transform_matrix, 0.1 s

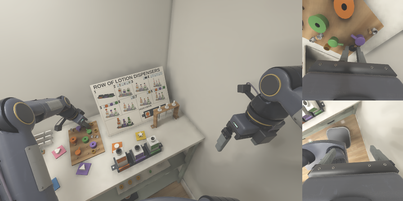R 218 -309 312, 0 0 -100, 0 -100 0, 110. L 608 281 26, 20 -17 -97, 64 77 0, 23. Base. Camera 53 -14 697, 71 -13 -69, -17 -98 0
right matrix: 1.000 -0.003 -0.001 0.218 -0.003 -1.000 0.001 -0.309 -0.001 -0.001 -1.000 0.312; gripper: 0.110
left matrix: -0.742 0.640 0.199 0.608 0.618 0.769 -0.166 0.281 -0.259 0.000 -0.966 0.026; gripper: 0.023
base: 0.000 0.000 0.000

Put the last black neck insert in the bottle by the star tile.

right matrix: 1.000 -0.003 0.000 0.218 -0.003 -1.000 0.001 -0.309 0.000 -0.001 -1.000 0.312
left matrix: -0.742 0.640 0.199 0.608 0.618 0.768 -0.166 0.282 -0.259 0.000 -0.966 0.052; gripper: 0.013
